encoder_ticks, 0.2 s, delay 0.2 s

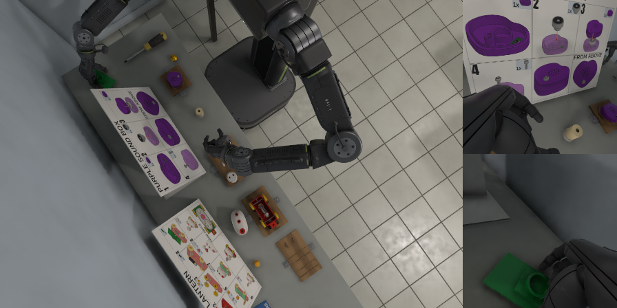R joints 43 23 -36 39 75 -47 -36, 624 -226 773, -11 22 -97, 90 43 0, 44, tips 13 1 104, 13 77 105, 5 37 63, -9 34 55, -18 33 50. L joints 3 75 -26 113 103 -46 28, 383 244 927, -38 -69 -61, -90 13 41, 23, tips 13 -15 104, 13 -65 105, 5 -36 62, -8 -34 55, -18 -33 50. Torso joints 782. Base. Camera 430 413 2058, -5 -7 -100, -82 57 1
2538,2304,1635,2490,2905,1512,1639,44,13,1,104,13,77,105,5,37,63,-9,34,55,-18,33,50,2082,2901,1749,3333,3217,1523,2369,23,13,-15,104,13,-65,105,5,-36,62,-8,-34,55,-18,-33,50,782,0,0,2048

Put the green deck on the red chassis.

2536,2306,1634,2496,2903,1511,1644,33,13,8,104,13,69,105,5,36,63,-9,34,55,-18,33,50,2082,2901,1749,3333,3217,1523,2369,23,13,-15,104,13,-65,105,5,-36,62,-8,-34,55,-17,-33,50,782,0,0,2048
